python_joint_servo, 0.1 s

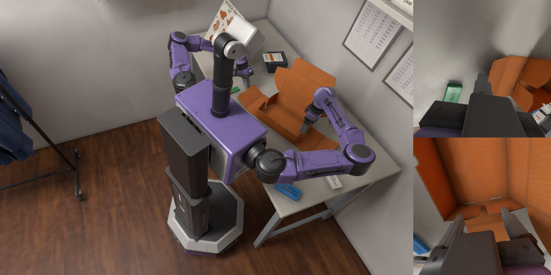R joints 98 41 78 99 -55 -99 -7, 511 -150 91, 0 0 -100, 100 8 0, 83. L joints 98 67 66 101 -50 -68 48, 506 269 37, 7 -42 -91, 8 -90 42, 0. Torso joints 700. Base. Camera -363 -432 1086, 36 44 -82, 79 -62 1
right.servo_j([1.706, 0.710, 1.361, 1.725, -0.961, -1.727, -0.123])
right.gripper.move(0.083)
left.servo_j([1.710, 1.173, 1.153, 1.756, -0.866, -1.184, 0.835])
left.gripper.move(0.000)
torso.move(0.700)
base.move(0.000, 0.000, 0.000)

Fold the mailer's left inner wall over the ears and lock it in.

right.servo_j([1.694, 0.713, 1.358, 1.727, -0.976, -1.713, -0.129])
left.servo_j([1.796, 1.188, 1.154, 1.879, -0.925, -1.174, 0.979])
